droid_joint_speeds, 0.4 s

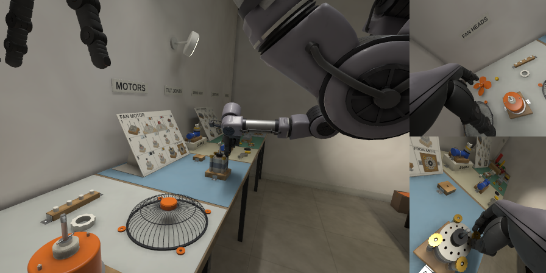R joints 10 23 77 -15 -87 90, 436 -553 104, 0 -1 -100, -5 -100 1, 15, tips 12 31 124, 22 60 125, 5 63 125, -12 43 56, -28 40 51. L joints 40 -20 98 -20 -101 -3, 603 157 394, 0 0 -100, -100 0 0, 96, tips 15 12 123, 26 -105 124, 5 -106 125, -16 -106 122, -40 -102 103. Torso joints 605. Base. Camera 406 342 360, 15 -97 -20, -99 -16 5

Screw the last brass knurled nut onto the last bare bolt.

[0.00, 0.00, 0.00, 0.00, 0.00, 0.00, 0.74, 0.003, -0.014, -0.001, 0.001, 0.014, 0.003, 0.000, 0.008, 0.000, 0.000, -0.005, 0.021, -0.001, -0.001, 0.010, 0.00, 0.00, 0.00, 0.00, 0.00, 0.00, 0.00, 0.000, 0.000, 0.000, 0.000, 0.000, 0.000, 0.000, 0.000, 0.000, 0.000, 0.000, 0.000, 0.000, 0.000, 0.000, 0.000, 0.000, 0.000, 0.000]
